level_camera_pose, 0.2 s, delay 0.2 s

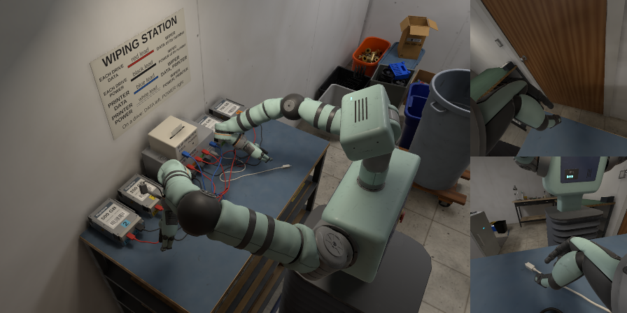R 127 1063 1044, 67 66 34, 45 0 -90, 15, tips 13 20 104, 13 58 105, 5 36 62. L -209 940 574, -33 94 -11, -29 1 96, 8, tips 13 -25 105, 13 -54 105, 5 -36 63. Base. Camera 1132, 0 71 70, 100 0 0
R532766511567566534545500410015t500500500i500500500m500500500 L448735393467594489471501596008t500500500i500500500m500500500 B500500500

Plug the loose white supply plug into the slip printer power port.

R536770509571567519526500403015t500499501 L448735394467594489471501596008m500500499
